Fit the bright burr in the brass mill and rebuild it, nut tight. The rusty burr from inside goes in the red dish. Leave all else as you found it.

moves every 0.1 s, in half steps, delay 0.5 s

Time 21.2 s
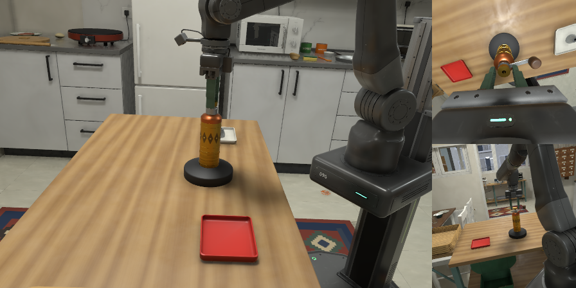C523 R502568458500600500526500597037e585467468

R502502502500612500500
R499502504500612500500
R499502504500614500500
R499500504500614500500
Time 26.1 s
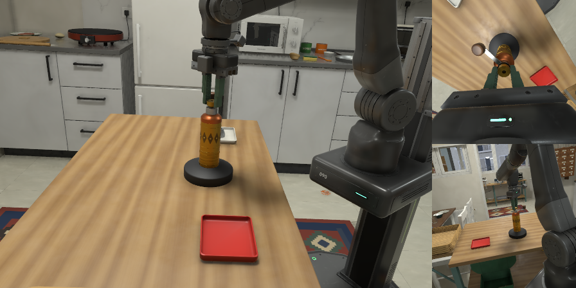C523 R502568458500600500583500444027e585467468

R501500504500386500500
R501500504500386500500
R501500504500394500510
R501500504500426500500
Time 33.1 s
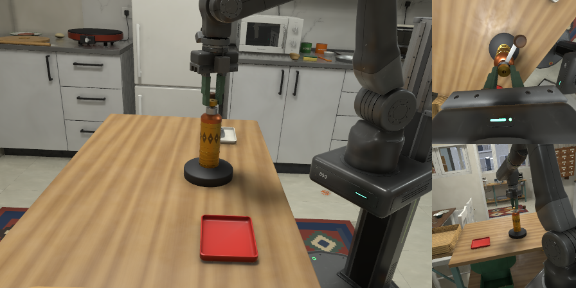C523 R502568458500600500572500569027e585467468

R499502504500584500500
R499502504500608500500
R500502502500612500500
R502502502500614500500
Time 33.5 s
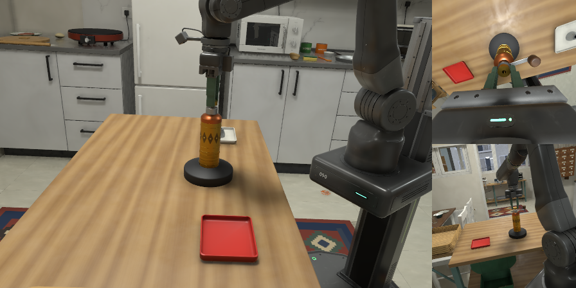C523 R502568458500600500519500598027e585467468

R502502502500614500500
R499500504500614500500
R499500504500614500500
R499502504500614500500
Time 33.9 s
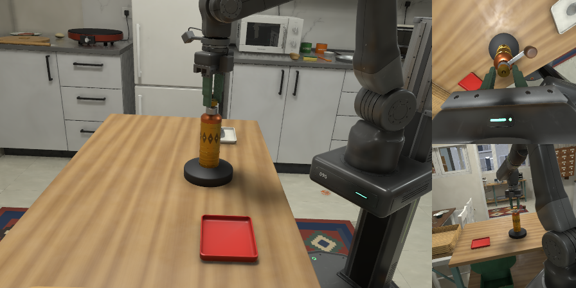C523 R502568458500600500561500579037e585467468

R502502502500612500500
R502502502500612500500
R502502502498614500500
R499502504498614500500
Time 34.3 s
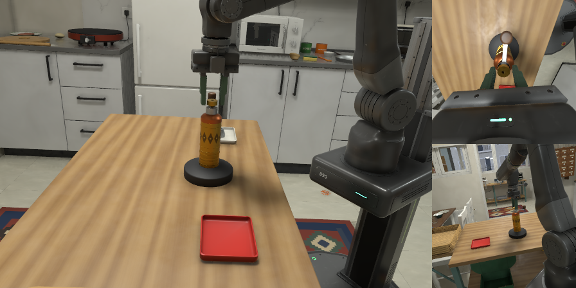C523 R503568458500600500600500508037e585467468

R499502504500614500500
R501502504500614500500
R502502502500612500500
R501500504500612500500
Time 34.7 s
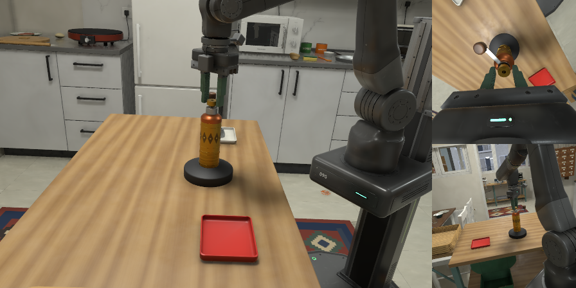C523 R503567458500600501573500431037e585467468

R500502502500614500500
R500502502500614500500
R500502502500614500500
R501502504500614502500
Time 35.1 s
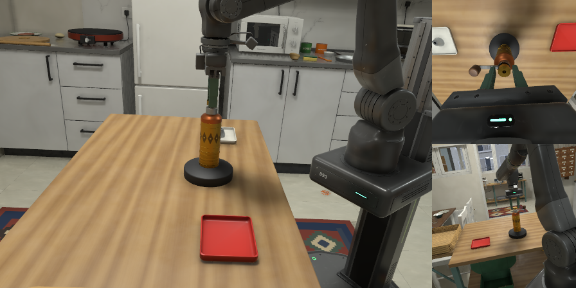C523 R503568458500600500487500401037e585467468

R501502504500614502500
R501500504498612500500
R500500502498612500500
R499502504500614500500
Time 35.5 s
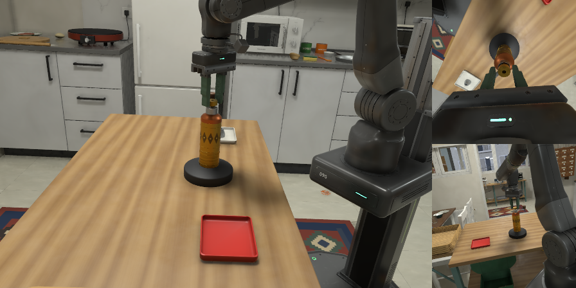C523 R502568458500600501418501443037e585467468

R501502504500608500463
R501502504500574500500
R502502502500538500500
R500502502500514500500
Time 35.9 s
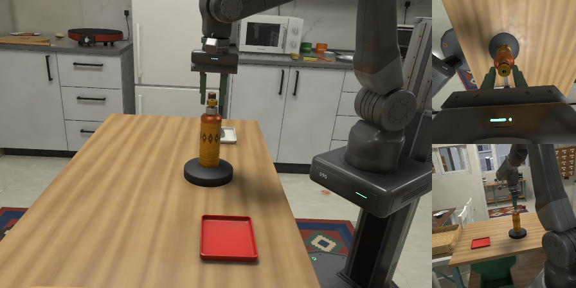C523 R503567458500600500402500522037e585467468

R500502502500504500500
hold
hold
hold
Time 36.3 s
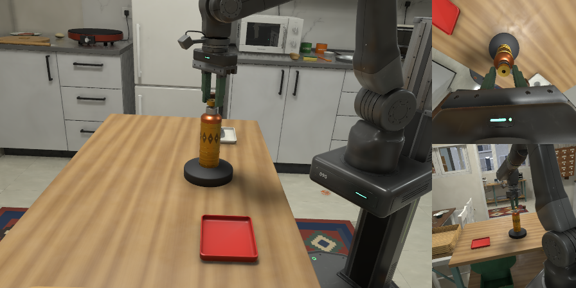C523 R503568458500600500436500576027e585467468

hold
R499502504500454500500
R499502504500408500500
R499502504500390500500
R502502502500390500500
R501502504498390500500
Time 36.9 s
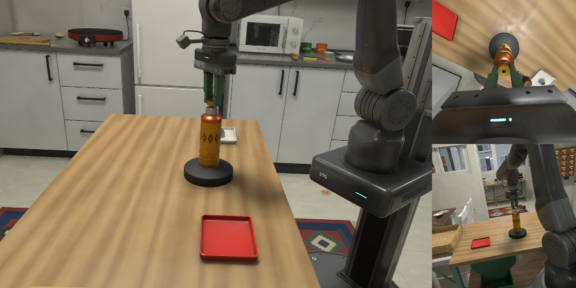C523 R503568458500600500439500579026e585467468

R501502504498388500500
R501502504500388500500
R502502502500390500500
R502502502500390500500
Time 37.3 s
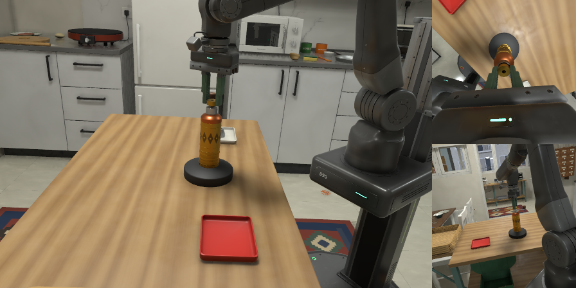C523 R502568458500600500407500537026e585467468

R501502504500388500500
R501502504500388500500
R501502504500388500500
R501502504500388500500
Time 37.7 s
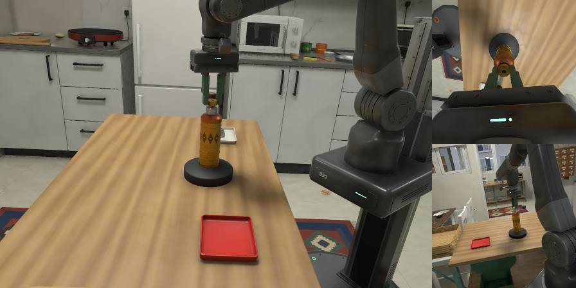C523 R502567458500600500414500449025e585467468

R501502504500390500500
R501502504500390500500
R501502504500388500500
R501502504500388500500
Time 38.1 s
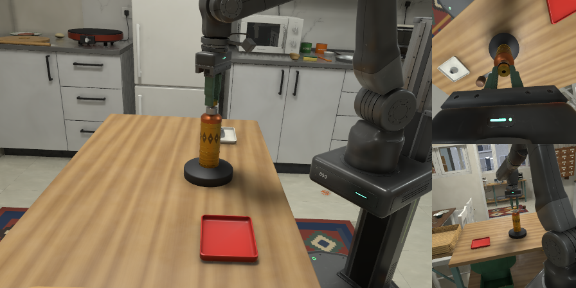C523 R502567458500600500469500405025e585467468

R501500504500392500500
R501500504500404500500
R501498504500418500500
R501498504500424500500
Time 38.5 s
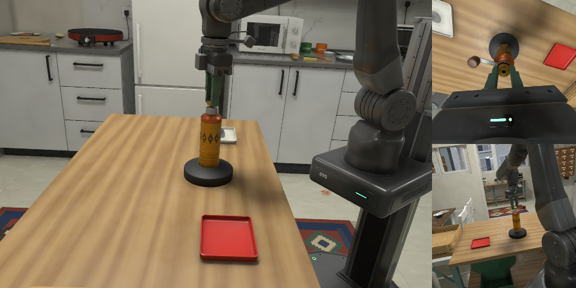C523 R502567458500600500548500412025e585467468

R501498504500426500500
R501498504500426500500
R501498504500430500500
R499500504500456500500
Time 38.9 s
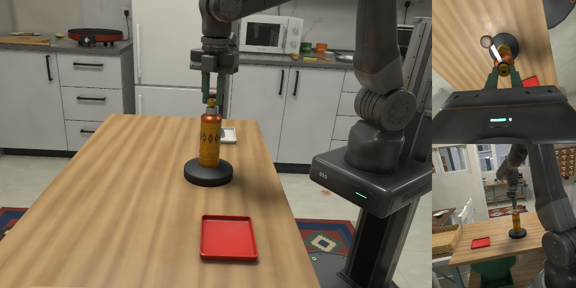C523 R502567458500600500596500471025e585467468

R499500504500484500500
hold
hold
R501484504
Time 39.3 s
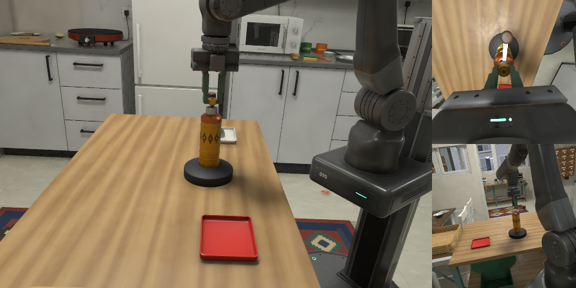C523 R503567458500600500595500532025e586467468

R497466504500498500500
R484464501500494500500
R464480498500488500500
R444518496500484500500
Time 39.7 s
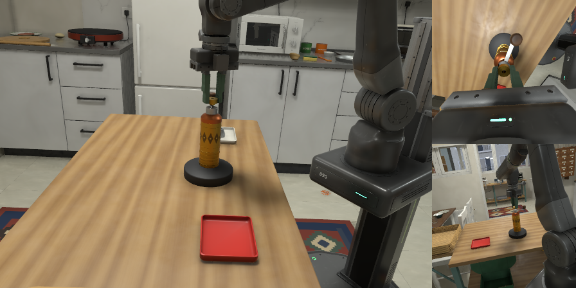C523 R502566458500600500590500544025e586467468

R430556493500480500500
R426580493500478500500
R430586493500478502500
R434588494500478502500
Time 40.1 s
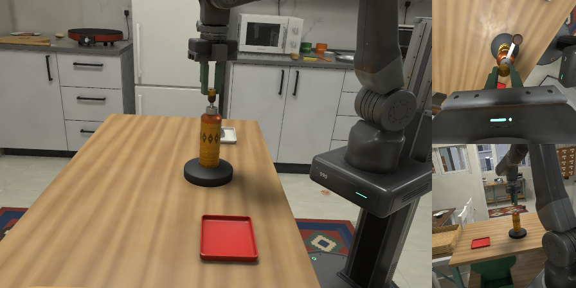C523 R500560457500600500588500547025e586466469

R436590495498476502500
R440596495498476502500
R446598496500478502500
R454600498500478502500
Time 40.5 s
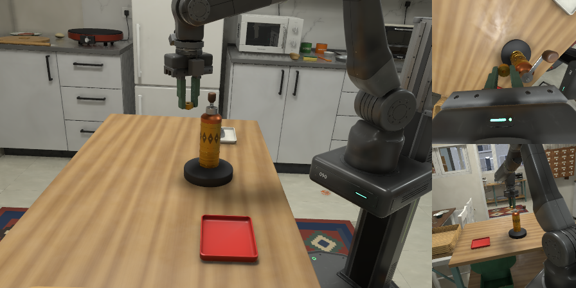C523 R485572456501600500581499559025e572473465

R464596498500480502500
R478576500500486500500
R489550502500492500500
R497524504
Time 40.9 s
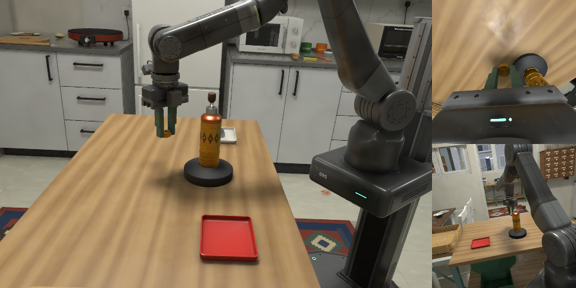C523 R472592454501600500569500572025e555485461

R502510502
hold
R500502502
hold
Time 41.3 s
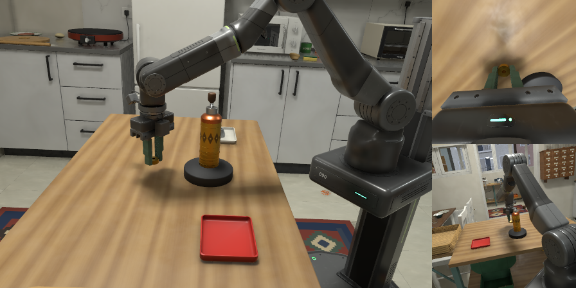C523 R465610453500600500559500581025e542499458

hold
hold
R502510502
R502520502
R502526502
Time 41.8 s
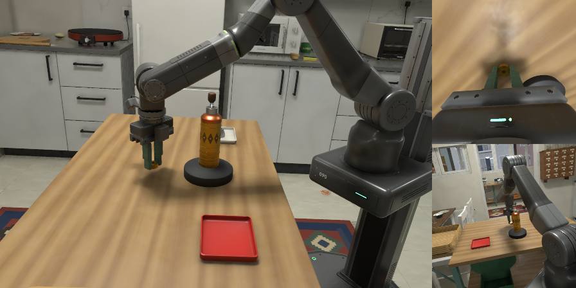C523 R465612453500600500559500581025e541500458

R502524502
R502520502
R500512502500500500515
hold
hold
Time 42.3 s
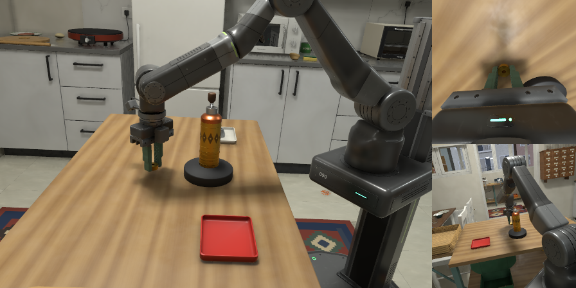C523 R465614453500600500559500581025e541501458

hold
hold
hold
R502484502
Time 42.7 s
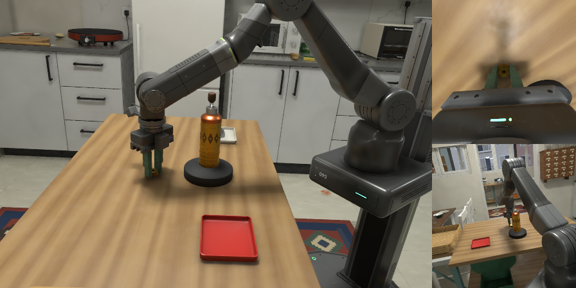C523 R465617453500600500559500581025e539502458

R502462502500502500500
R506434503498516500500
R511416504498530500504
R521406506498536500500
R531406508498538498500
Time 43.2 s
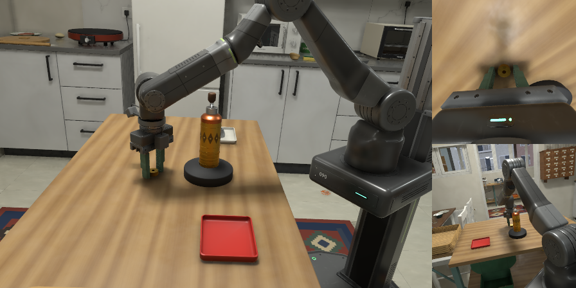C523 R465616453501600500559499581040e540502458

R539410509496538497500
R545414508496538497500
R551416509498538498500
R557418508498538498500
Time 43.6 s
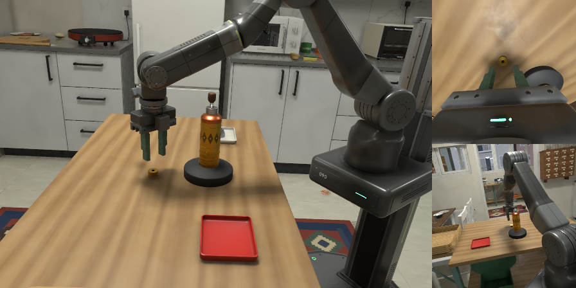C523 R467602453500600499570500571040e544496459

R561422511498538498500
R565426512496538499500
R569430512496538499500
R569436512498536498500
